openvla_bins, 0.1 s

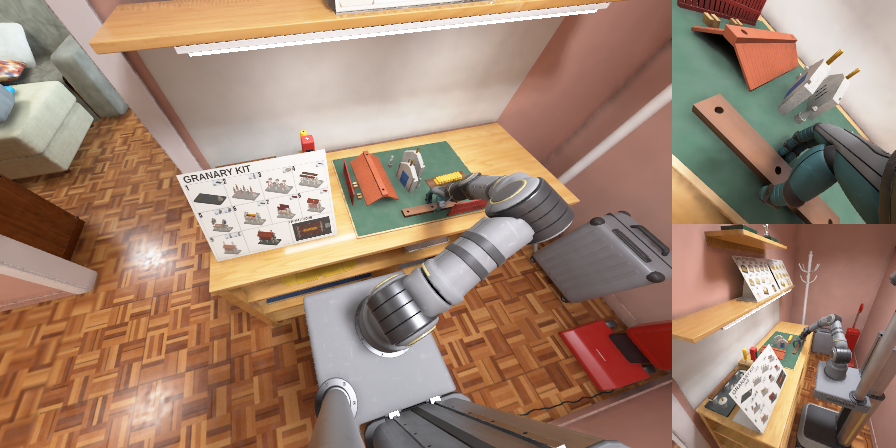R 369 -68 858, 3 63 78, -22 -75 62, 43, tips 12 11 105, 18 67 106, 3 68 106. Base. Head -15 58. Camera 716, 0 -53 -85

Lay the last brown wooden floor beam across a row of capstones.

128 128 128 128 128 128 101 128 128 128 128 128 128 128 127 128 128 128 128 128 128
